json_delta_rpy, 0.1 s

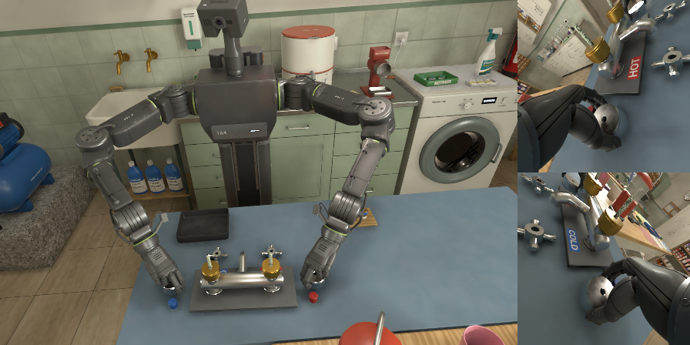R 596 -188 24, 0 0 -100, 72 69 0, 55, tips 13 4 104, 20 72 105, 5 72 105, -8 35 47, -19 35 42. L 603 191 24, 0 0 -100, -70 72 0, 55, tips 12 -6 104, 20 -73 106, 5 -73 105, -8 -36 47, -18 -35 43. Base. Camera 1136 67 735, -82 -1 -57, 3 100 -6

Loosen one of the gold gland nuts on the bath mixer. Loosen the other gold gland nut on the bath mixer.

{"right": {"position": {"x": 0.0, "y": 1.1, "z": 8.1}, "rotation": {"roll": 0.0, "pitch": 0.1, "yaw": -1.0}, "grip": 0.85, "ring": {"ring_x": 0.0, "ring_y": -1.0, "ring_z": 4.0}}, "left": {"position": {"x": 0.0, "y": -0.1, "z": 9.1}, "rotation": {"roll": 0.0, "pitch": 0.0, "yaw": -1.0}, "grip": 0.85, "index": {"index_x": 0.1, "index_y": 0.9, "index_z": 0.0}, "ring": {"ring_x": -1.0, "ring_y": -1.0, "ring_z": 1.0}}}
